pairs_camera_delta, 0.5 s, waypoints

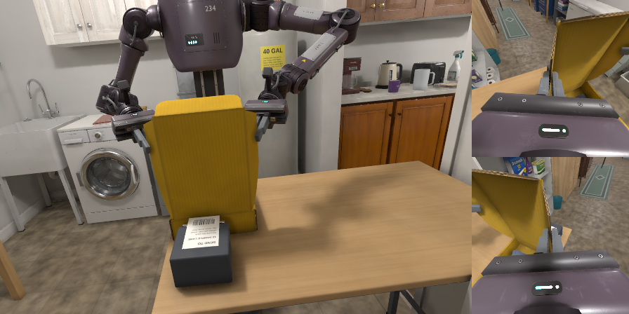R -204 -25 628, 55 61 -57, -82 27 -51, 6. L 47 -52 642, -33 71 -62, -91 -7 41, 5. Base. Camera 436, -8 -93 -35

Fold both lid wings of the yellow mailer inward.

R: position x=+2 y=+1 z=+1 rotation rx=+0.3 ry=+1.7 rz=+0.8 grip=+2 | L: position x=-2 y=+1 z=+1 rotation rx=-0.2 ry=-1.8 rz=-0.7 grip=+3 | base forward=+0 left=+0 turn_left=+0.0
